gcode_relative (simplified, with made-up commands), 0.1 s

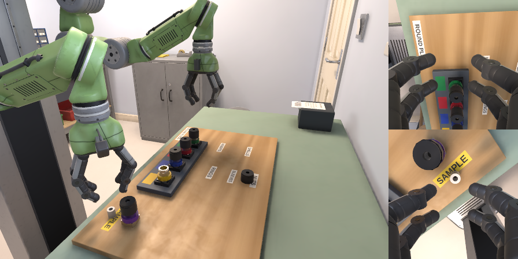R 413 -184 73, 0 0 -100, -66 -76 0, 37, tips 18 -27 147, 18 26 147, -18 26 146, -18 -26 146. L 483 216 142, 0 0 -100, 100 -7 0, 41, tips 19 28 146, 18 -29 147, -18 -28 147, -18 28 147. Base. Camera 729 -501 374, -33 85 -40, 94 35 -2

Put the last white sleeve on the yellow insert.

T1 G91 G1 X-0.1 Y-0.1 Z-0.3 A-0.1 B0.1 C0.7 S37.1
T2 G91 G1 X0.0 Y0.0 Z0.0 A0.0 B0.0 C0.0 S41.1
